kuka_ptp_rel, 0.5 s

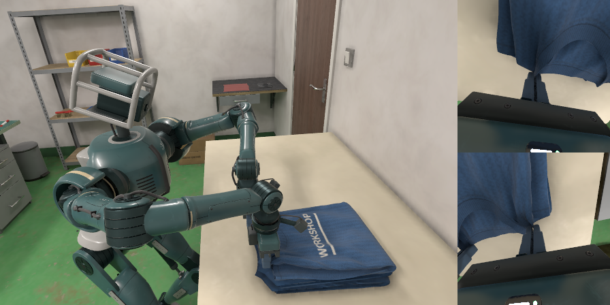R joints 111 25 -115 81 -68 79 -154, 529 -132 873, 1 0 -100, 39 -92 0, 2. L joints 109 14 -107 92 -73 78 -83, 443 11 859, 1 2 -100, 38 -92 -2, 2. Torso joints 258. Base. Camera 654 -660 1467, -33 83 -44, 94 35 -6

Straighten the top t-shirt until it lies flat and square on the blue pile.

R: PTP_REL {A1 0.09, A2 1.12, A3 -0.07, A4 0.28, A5 -0.23, A6 0.20, A7 -0.77}
R: GRIP(0.0)
L: PTP_REL {A1 0.06, A2 -0.30, A3 0.12, A4 0.42, A5 0.00, A6 -0.09, A7 0.71}
L: GRIP(0.0)
